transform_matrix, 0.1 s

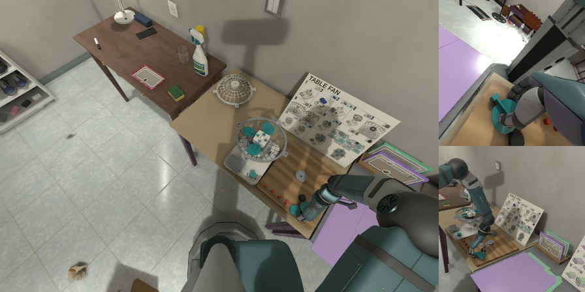R 333 299 37, 19 6 -98, -73 -66 -18, 42, tips 15 18 124, 21 75 125, 4 75 126. Base. Head 90 65. Camera -60 234 884, 0 42 -91, 100 0 0
matrix: 0.655 -0.731 0.193 0.333 -0.751 -0.657 0.061 0.299 0.082 -0.184 -0.979 0.037; gripper: 0.042; thumb: 0.015 0.018 0.124; index: 0.021 0.075 0.125; middle: 0.004 0.075 0.126
base: 0.000 0.000 0.000
head: 1.570 1.134

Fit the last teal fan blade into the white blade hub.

matrix: 0.655 -0.730 0.193 0.333 -0.751 -0.658 0.061 0.299 0.083 -0.185 -0.979 0.037; gripper: 0.036; thumb: 0.015 0.024 0.124; index: 0.021 0.070 0.125; middle: 0.004 0.069 0.126
